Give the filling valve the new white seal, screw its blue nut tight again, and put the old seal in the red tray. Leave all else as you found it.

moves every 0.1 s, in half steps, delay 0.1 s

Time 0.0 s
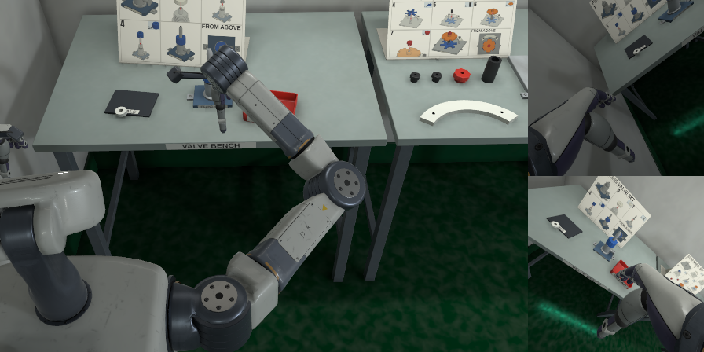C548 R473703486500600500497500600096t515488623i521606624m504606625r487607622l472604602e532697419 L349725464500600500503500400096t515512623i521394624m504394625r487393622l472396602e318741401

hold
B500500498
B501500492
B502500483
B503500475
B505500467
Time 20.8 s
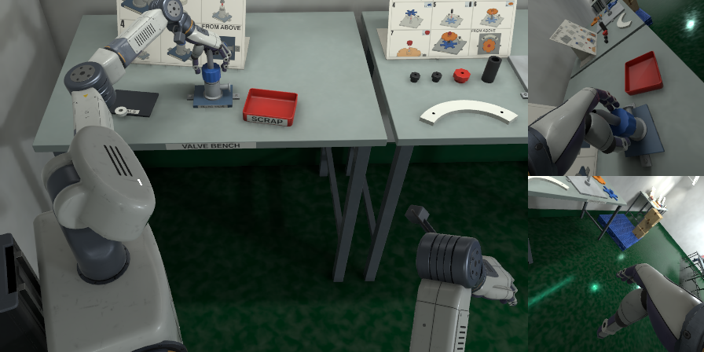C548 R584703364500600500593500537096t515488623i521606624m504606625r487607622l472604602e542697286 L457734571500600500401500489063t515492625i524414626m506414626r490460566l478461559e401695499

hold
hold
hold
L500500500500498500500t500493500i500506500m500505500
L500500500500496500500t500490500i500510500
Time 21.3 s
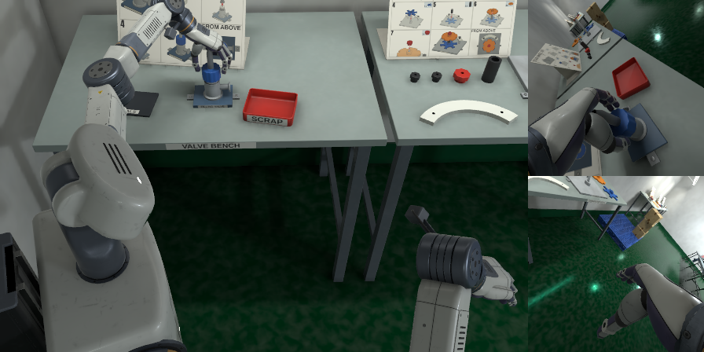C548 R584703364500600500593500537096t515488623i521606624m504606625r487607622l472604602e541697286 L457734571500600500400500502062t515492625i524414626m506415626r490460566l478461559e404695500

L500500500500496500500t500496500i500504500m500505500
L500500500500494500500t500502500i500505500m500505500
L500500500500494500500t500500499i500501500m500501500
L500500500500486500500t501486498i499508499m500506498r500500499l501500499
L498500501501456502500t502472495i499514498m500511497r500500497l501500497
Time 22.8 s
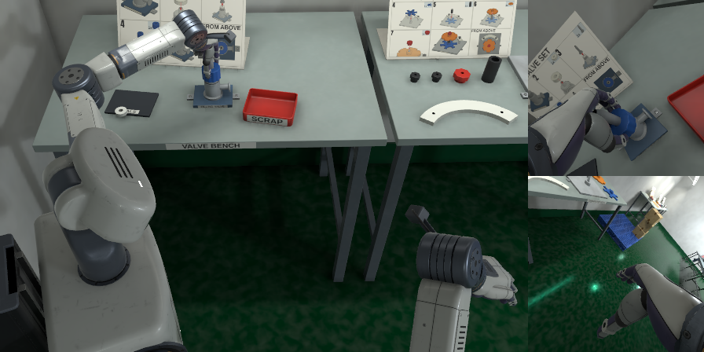C548 R584703364500600500593500537096t515488623i521606624m504606625r487607622l472604602e542698286 L457734571501600500495500400048t514485624i524422626m506422625r490460558l479460552e389696496

L502500499498382501500t502486498i499510498r499499499l500499499
Re502502499 L502500499500382503500t503485498m500507499e622500518
L502500499498390501500t503484498r499498499
L502498499498406501500
L502500499497416502500t504483498i499510499m500507498
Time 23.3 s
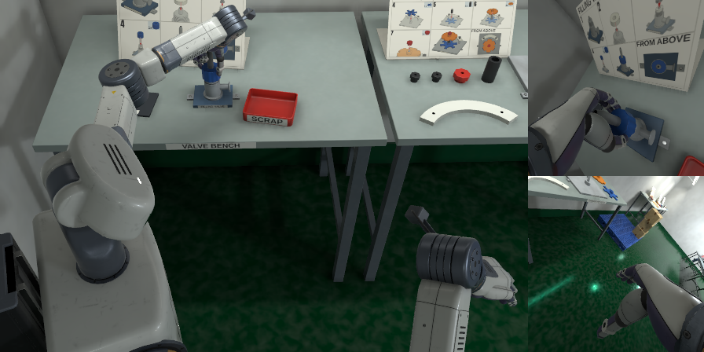C548 R584703364500600500593500537096t515488623i521606624m504606625r487607622l472604602e542697286 L457734571501600501587499451047t514485624i524423625m506423625r490458556l478458551e421696501

L503500498497442502500
L503500498498474501500
Lt504485497
hold
Lt503487499i499509499m500506499
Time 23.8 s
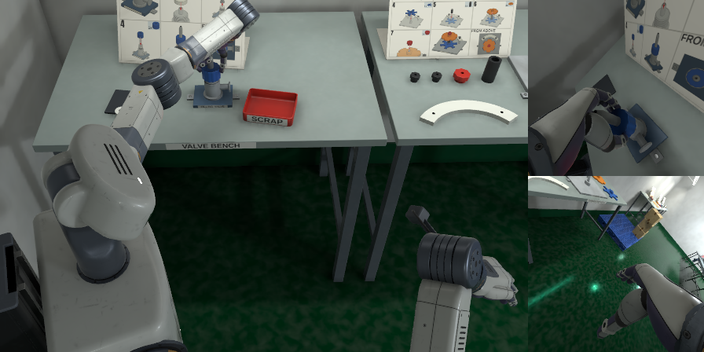C548 R584703364500600500593500537096t515488623i521606624m504606625r487607622l472604602e542697286 L457734571500600501599500483047t514485624i524423626m506422625r490457556l478458551e433695500

L503500498497502500500t501494500i499503500m500502500
L502500499497504500500t500500501i500499500m500499500
L502500499499508498500t500503500i500497500m500497500
L502500499500514500500t500504500i500495500m500495500
L502500499500540500500t501507500i500492500m500492500r500501504l501502502
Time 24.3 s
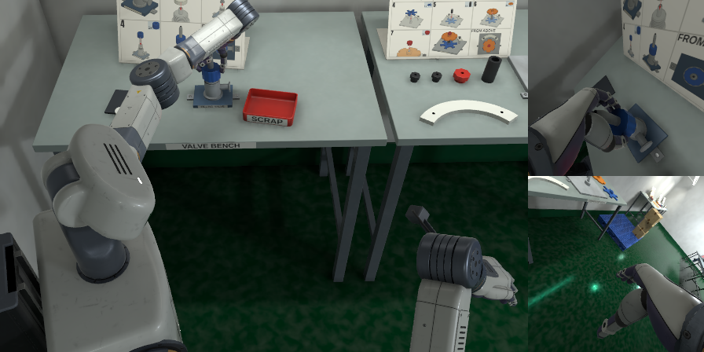C548 R584703364500600500593500537096t515488623i521606624m504606625r487607622l472604602e542697286 L457734571500600501597500477054t514488625i524419626m506419625r490457556l478458551e430696500

L500500500498572501500t501505500i500494500m500494500l500501503
L497500500500594500500i500497500m500498500r500502507l501502506
L496500498499606498500t501500500l500501504
L499500498499614498500r500499503
L502500499499616498500r500500502l500500502
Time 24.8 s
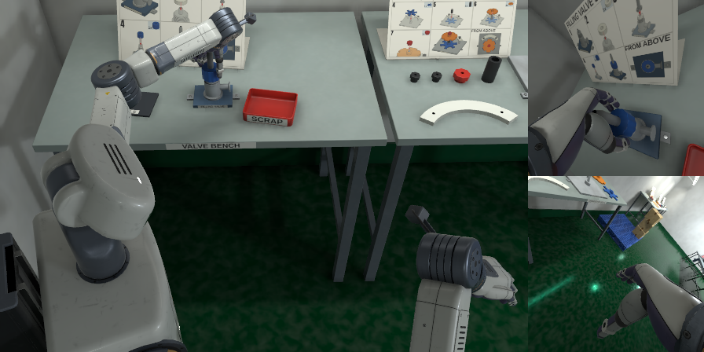C548 R584703364500600500593500537096t515488623i521606624m504606625r487607622l472604602e542697286 L457734571500600500549500413063t515492625i524414626m506414626r490459563l478460557e403696500

L502500499499616498500r500500502
L499500498499612498500r500501503e420496476
L498498501500608497500r500501501l500500501
L500498503500602497500r500501501
L500498503500594497500
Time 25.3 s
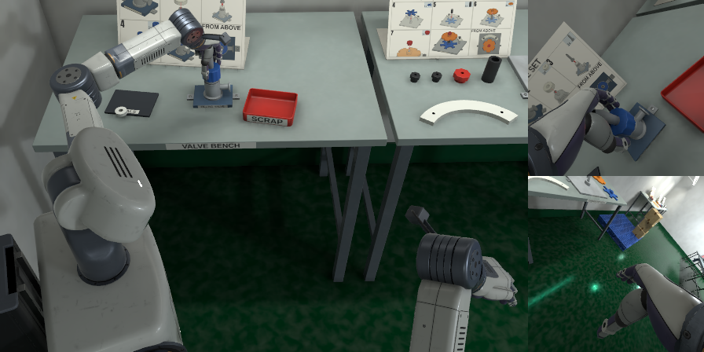C548 R584703364500600500593500537096t515488623i521606624m504606625r487607622l472604602e542698286 L457734570499600500454499411063t515492625i524414626m506414626r490460566l478460559e385695494

L500500503500592497500
L500500503500592497500
L501500502499590498500l501501501
L501500502500588500500
L501500502500584500500
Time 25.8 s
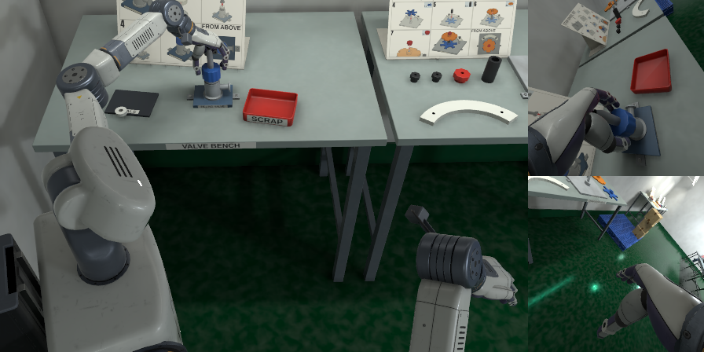C548 R584703364500600500593500537096t515488623i521606624m504606625r487607622l472604602e542698286 L457734571500600500404500473063t515492625i524414626m506414626r490460566l479461560e394696497

L500500500502566499500
L502500499500534500500
Le512486503
Le497486500
Le493486498
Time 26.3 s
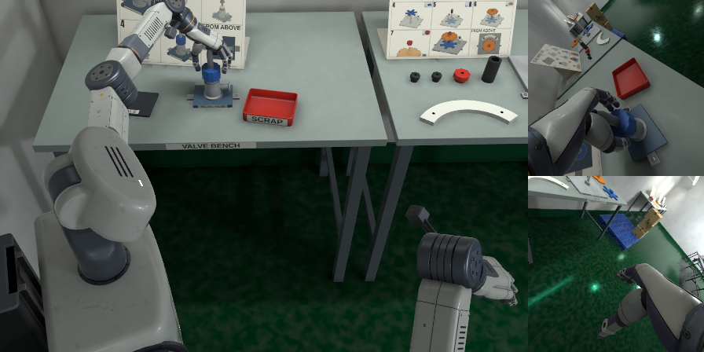C548 R584703364500600500593500537096t515488623i521606624m504606625r487607622l472604602e542698286 L457734571500600500400500503063t515492625i524414626m506414626r490460566l479461560e406697500

Le492484499
hold
hold
L500500500500498500500t500495500i500504500m500505500
L500500500500496500500t500490500i500510500
L500500500500494500500m500505500
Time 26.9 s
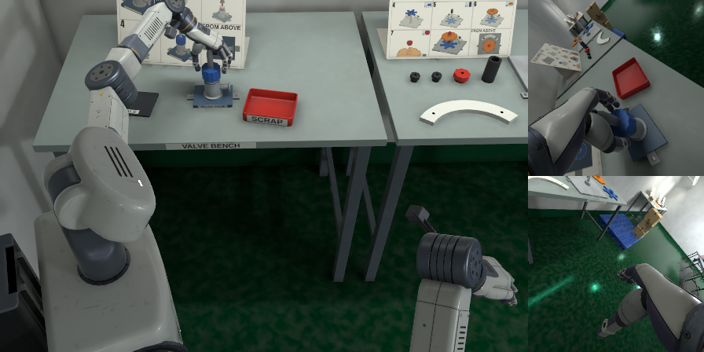C548 R584703364500600500593500537096t515488623i521606624m504606625r487607622l472604602e542698286 L457734571500600500400500502058t515490625i524416626m506417626r490460566l479461560e405697500

L500500500502494499500t500497500i500504500m500505500
L500500500502494499500t500501500i499502500m500501500
L500500500500486500500t501487498i499508498m500506498r500499498l500500499
L501500502498456501500t502473494i498514497m500511497r500500497l501500497
L500500500500424500500t503465490i498517496m500515495
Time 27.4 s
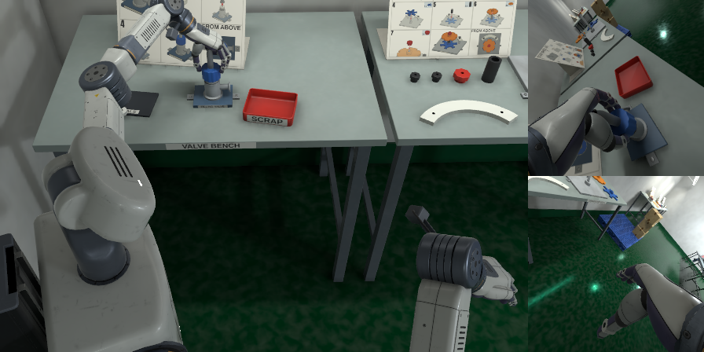C548 R584703364500600500593500537096t515488623i521606624m504606625r487607622l472604602e542698286 L457734571500600500400500491048t515486625i524423625m506422625r490460565l479461559e398697499

L499500498502410499500t503468492i498515497m500512497r500500497l501499497
L500500500500408497500t502471493i498516497m500513497r500500497l501500497
L501498502499410498500t502478496i499514498m500511498
L500500500500410500500t502482497i499512499m500509499r500500497l500500498
L500500500500408500500t502486498i499510499m500507499l500500498
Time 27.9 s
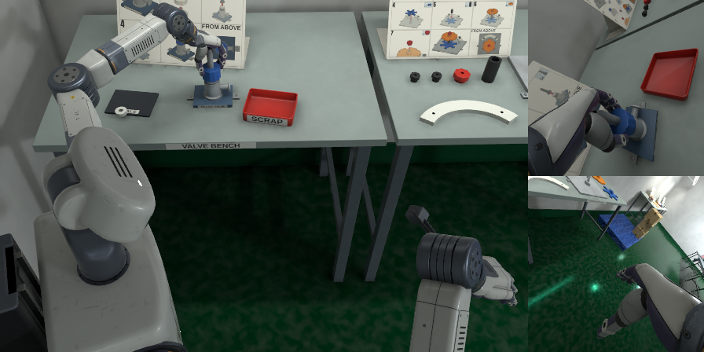C548 R584703364500600500593500537096t515488623i521606624m504606625r487607622l472604602e542698286 L457734571500600500430500428046t515484624i524423625m506422625r490460561l479461555e385694494

L500500500500402500500t502489499i498508499m500505499r500499497l500500498
L500500500500392500500t502492499i498507499m500505499l500499498
L500500500500384500500m500504499r500499498
L502500499498382501500t501490499m500505499r500499499
L502500499498384501500t501487499i499509499m500506499r500499499l500499499e612520526
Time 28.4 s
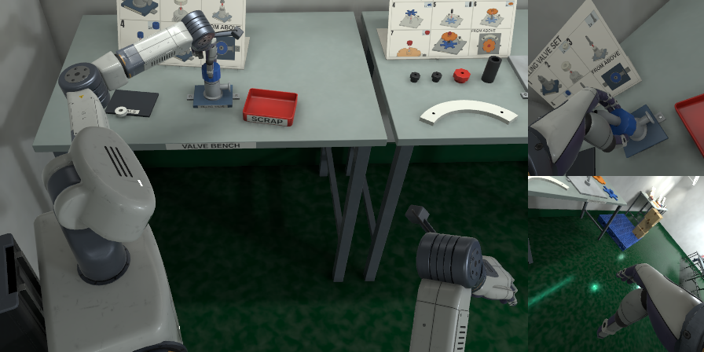C548 R584703364500600500593500537096t515488623i521606624m504606625r487607622l472604602e542698286 L457733571501600501515501401048t515485624i524423626m506422625r490459558l479460552e393696497

L502500499498384501500t502484498i499510499m500507499r500499499
L500500497498392501500l500499499
L502500496497410502500i499508499r499499499
L503502498496424501500t503486498m500505499e600478497
Re502504503 L502502496497438500500t503488499i499507499r500499499e583460493
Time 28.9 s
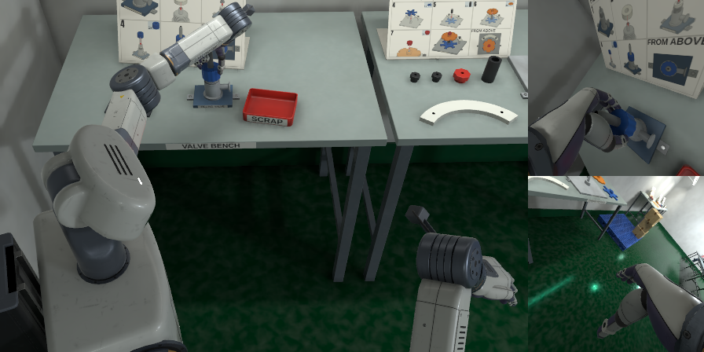C548 R584703364500600500593500537096t515488623i521606624m504606625r487607622l472604602e542698286 L457733571500600501592500461047t514485625i524424626m506422625r490458556l478459551e427699501

L500498497500464500500
L502500499
L502500499497498500500
hold
hold
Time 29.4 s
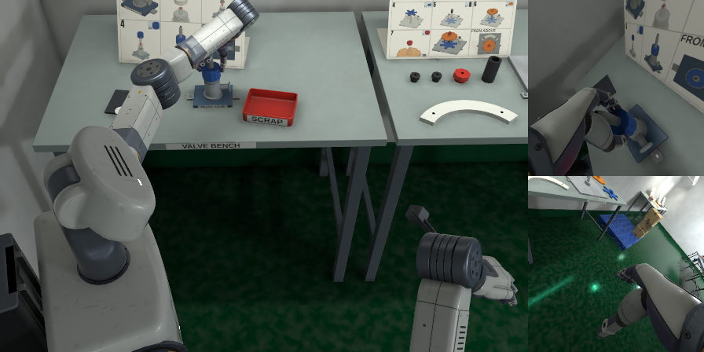C548 R584703364500600500593500537096t515488623i521606624m504606625r487607622l472604602e542698286 L457733571500600500598500483048t516485625i524423626m506422625r490457556l478459551e433695500

L502500499500502500500t501492499i499505499m500503499
L502500499500504500500t500498500i500501500m500501500
L502500499500508500500t500502500i500499500m500499500
L502500499500518500500t500504500i500497500m500497500
L500500500500546500500t499507500i500492500m500494500r500500501l500500501
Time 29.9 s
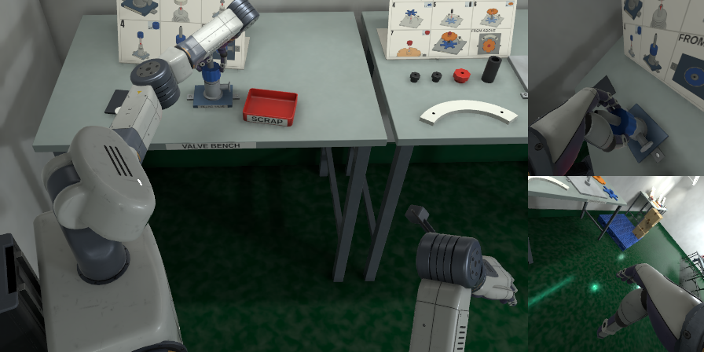C548 R584703364500600500593500537096t515488623i521606624m504606625r487607622l472604602e542698286 L457733571500600500598500478051t516487625i525421626m506421626r490457556l478459551e430696500

L500500500500576500500i499491500m500492500r500500503l500501503
L497500500499598498500t499503500i499494500m500495500r500503505l501503504
L497500500499610498500i499499500m500498500r500502506l501502505
L499500498499612498500m500501500r500501503l500501503
L500500500500616500500r500500502l500500502
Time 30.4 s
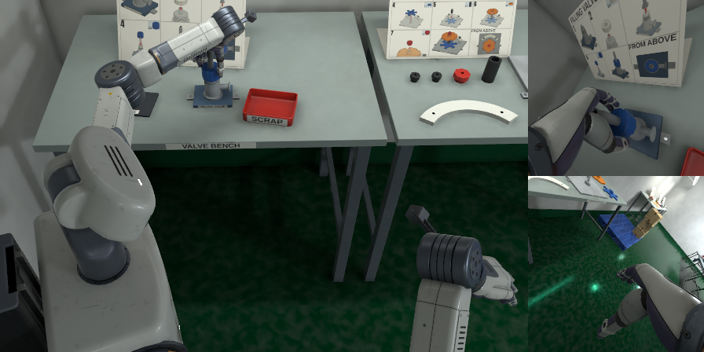C548 R584703364500600500593500537096t515488623i521606624m504606625r487607622l472604602e542698286 L457733571500600500563500422064t515492625i524413626m506413626r490460561l479461555e408697500

L500500500500616497500r500501503l500500502
L498500501500616497500i500501500e420494476
L498498501500608497500r500500502l501500502
L500498503500600497500r500500502l501500502
L500498503500594497500r500499501
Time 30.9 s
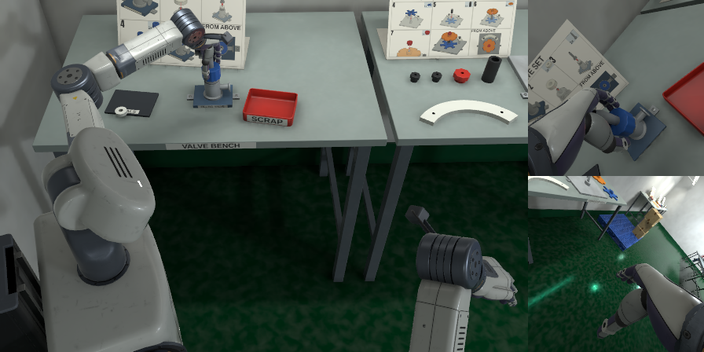C548 R584703364500600500593500537096t515488623i521606624m504606625r487607622l472604602e542698286 L457734570499600500465499406063t515492625i523414626m506414626r490460565l478461558e386696494

L500500503500592497500l500500501
L500500503500592497500
L500500503500590500500
L500500503500586500500
Re502500499 L501500502500582500500e597494525
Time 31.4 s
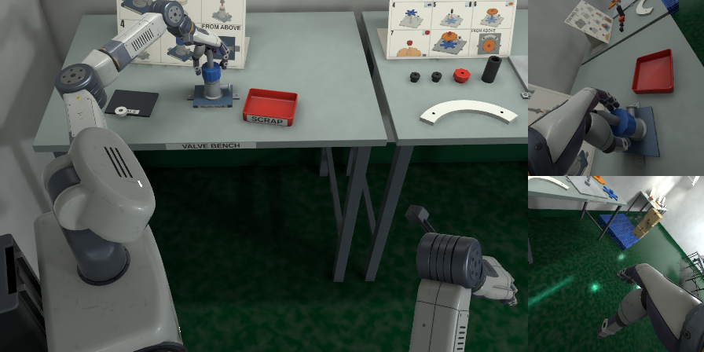C548 R584703364500600500593500537096t515488623i521606624m504606625r487607622l472604602e542698286 L457733571500600500405499470063t515492625i523414626m506414626r490460566l479461560e395696498

L502500499502558499500
hold
hold
hold
L498500501498498501500t500498500m500504500
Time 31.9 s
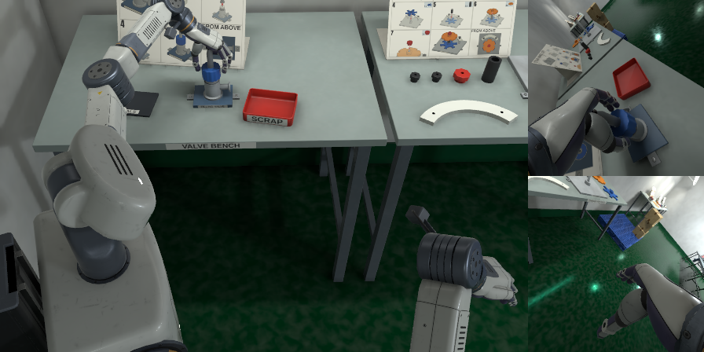C548 R584703364500600500593500537096t515488623i521606624m504606625r487607622l472604602e542698286 L457733570501600500400501502063t515492625i523414626m506414626r490460566l479461560e404695500

L501500502498496501500t500490500i500509500m500505500
L501500502500496500500m500505500
L500500500500494500500t500497499i500508499m500505499
L500500500500492500500t500503499i500502499m500505499
L500500500500486500500t501489499i500508499m500506499r500500499l500500499
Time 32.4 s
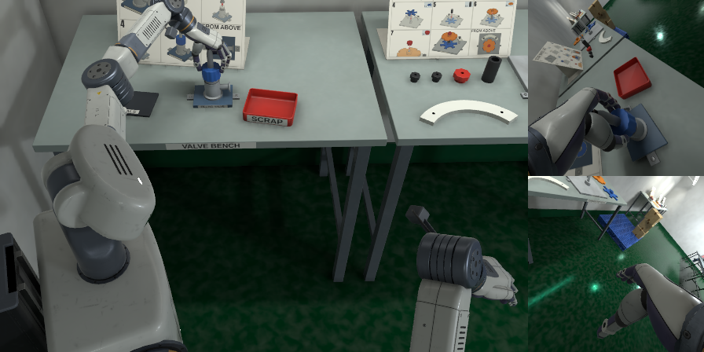C548 R584703364500600500593500537096t515488623i521606624m504606625r487607622l472604602e542698286 L457733571500600500400500498051t515487624i524422626m506421625r490460566l479461560e403695500

L500500500500456500500t502473496i499513498m500510498r500500497l501500497
L497500500500424500500t503463491i498519496m500515495e413504477
Re500496497 L499498498502408499500t503467492i498517496m500513496r500500497
L500500500502406499500t504471493m500515496r500500497l501500497
L502498499500408500500t504476495i498516497m500512497
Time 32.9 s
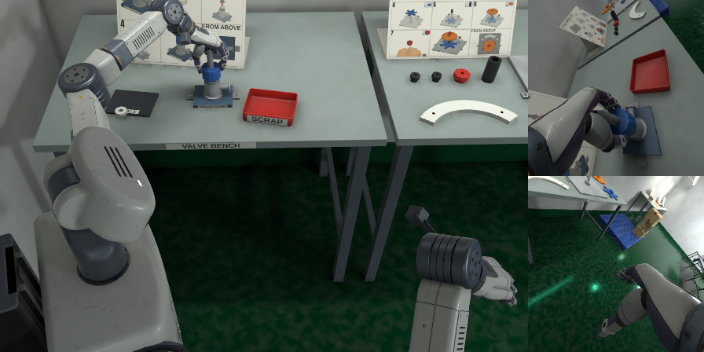C548 R584703364500600500593500537096t515488623i521606624m504606625r487607622l472604602e542698286 L457733571500600500416500446046t513484624i524423625m506423625r491460562l479461557e386696495

L502498499500408500500t504480496i498513498m499510498r499500497
L502500499500406500500t504484498i498511499m499508499r499500497l500500498
L500500497500402500500t504487499i499509499m500506499
L502500499500392500500t503490499i499509499m500505499r500499497l500499498
L502500499500386500500t503491499i499509499e574508526
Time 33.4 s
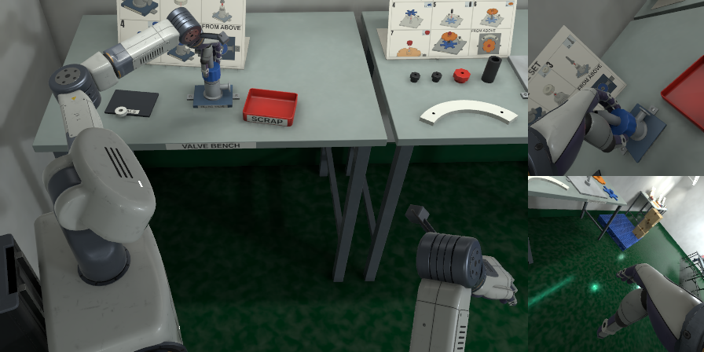C548 R584703364500600500593500537096t515488623i521606624m504606625r487607622l472604602e542698286 L457733571500600500476500403047t514485624i524422626m506422625r490460559l479461553e387695495

L502500499498384501500t502491499i499508499l500499499
L502500499498382501500i499509499m500506499r500499499l500499499
L502500499498384501500t502488499i499510499
L503500498498392501500t503486498i499510498r500498499l500499499
L503500498498404501500
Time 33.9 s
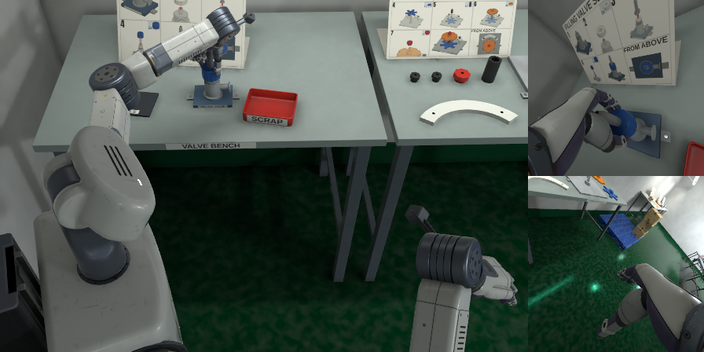C548 R584703364500600500593500537096t515488623i521606624m504606625r487607622l472604602e542697286 L457733571501600501578500437048t514487625i524424626m506424625r490458556l478459551e417699501

L503500498498416501500i499509498l500499500
L503500498498444501500
L503500498498474501500
Lm500507498e512476498
Lt505486498
